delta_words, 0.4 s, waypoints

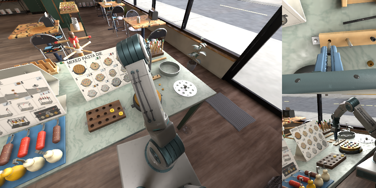R 15 553 644, 0 100 0, 90 0 44, 6. Camera 627, 0 77 63, 100 0 0

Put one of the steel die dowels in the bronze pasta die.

R right 1 up 48 near 66 close 6
